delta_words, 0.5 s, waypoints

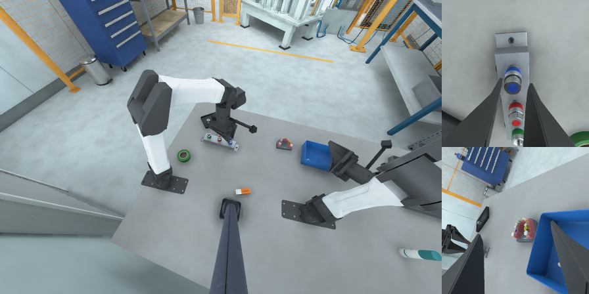R 454 499 319, -50 27 82, 70 69 20, 75. L 45 562 393, 0 100 0, -57 0 -82, 29. Camera 1481, 0 85 53, 100 0 0

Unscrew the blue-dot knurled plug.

R right 0 L right 2 up 3 away 8 tipaway 1 cw 61 tipright 1
